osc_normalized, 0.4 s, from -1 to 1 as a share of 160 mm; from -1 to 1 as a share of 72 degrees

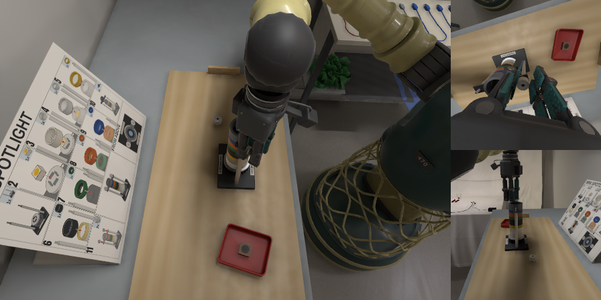R 713 -132 213, 0 1 -100, 83 56 1, 25. Camera 895 86 655, -25 -46 -85, -91 41 5

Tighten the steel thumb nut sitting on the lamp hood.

[0.071, 0.020, -0.003, -0.001, 0.005, -0.497, 0.70]
